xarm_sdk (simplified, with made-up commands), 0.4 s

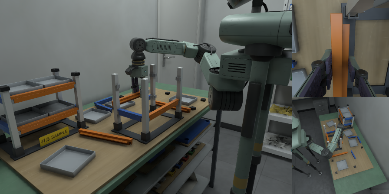R 657 1 140, 0 0 -100, -100 3 0, 26. Base. Camera 1 809 461, 57 -76 -31, -80 -60 -1
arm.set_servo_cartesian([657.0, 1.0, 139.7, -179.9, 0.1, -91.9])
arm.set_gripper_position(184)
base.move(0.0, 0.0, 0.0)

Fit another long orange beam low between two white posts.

arm.set_servo_cartesian([647.1, 2.7, 139.9, -179.9, 0.0, -93.7])
arm.set_gripper_position(118)
base.move(-0.1, 0.2, 0.0)
